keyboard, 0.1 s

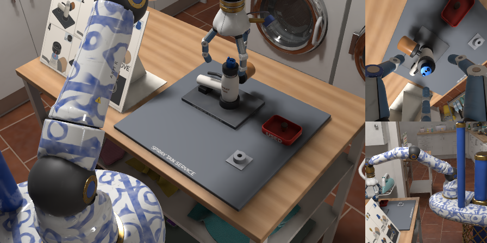R 93 672 964, 0 100 0, -62 0 -79, 100, tips 0 -58 146, 50 29 147, -50 29 147. Base. Camera 1699, -3 68 73, 100 5 0

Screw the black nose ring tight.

> a3 r10 s4 i1 q3 l1
